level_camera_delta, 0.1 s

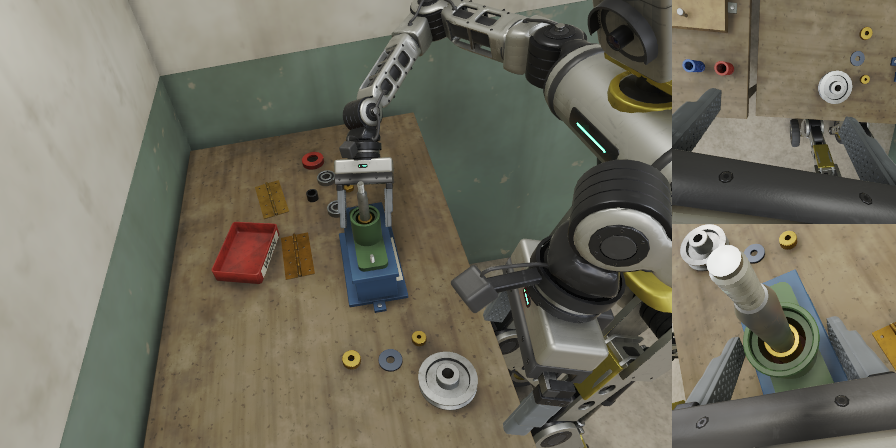R -41 734 716, -7 71 -70, -100 0 9, 77. L 103 480 258, -28 96 1, 4 0 100, 110. Base. Camera 1648, -10 71 70, 99 14 0

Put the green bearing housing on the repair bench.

R499500501500500500460 L500500500
